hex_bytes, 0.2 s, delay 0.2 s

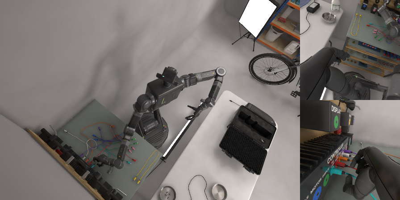R -260 1669 258, -65 74 -19, -66 -41 63, 11, tips 16 30 106, 18 66 108, 6 45 70, -10 41 61, -22 40 55. L 542 1462 697, -68 66 31, 18 -27 95, 96, tips 15 12 123, 21 -106 124, 4 -106 125, -13 -107 122, -28 -104 102. Base. Camera 1720, 11 87 48, 99 -13 0

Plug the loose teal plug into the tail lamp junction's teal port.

800800800800800800E6D80080080080080080080080080080080081480480A81A800800800800800800000800800800800800800800800800800800800800800800800800800
